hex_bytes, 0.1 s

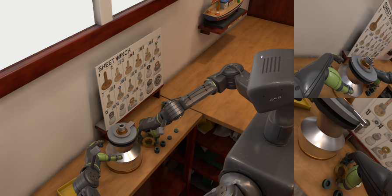R 1 965 955, 1 100 1, -93 0 37, 47, tips 15 13 124, 24 75 125, 6 75 125, -10 43 56, -22 41 51. L -144 872 814, 62 43 65, 73 -2 -68, 88, tips 15 5 125, 24 -98 125, 7 -98 125, -10 -41 66, -21 -39 60. Base. Camera 979, 0 61 79, 100 0 0

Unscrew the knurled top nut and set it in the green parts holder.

8037FD80C7FF8017F2A8E8007A080780182D80680082D807800800800800800800800800800800800800148800800800800800800800800800800800800800800800800800800
